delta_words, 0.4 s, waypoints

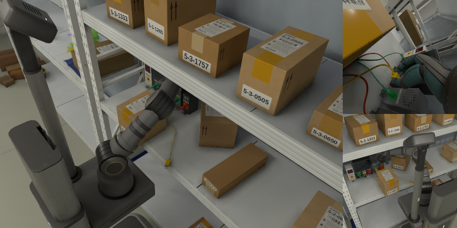R -33 917 1203, 16 98 10, -60 1 80, 12, tips 13 25 105, 20 50 106, 5 49 105. Base. Camera 1029, 0 66 75, 100 0 0

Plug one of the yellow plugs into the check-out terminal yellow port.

R left 43 down 23 away 78 tipaway 3 ccw 5 tipright 3 close 12t500520493i499492497m499490495 B500500500
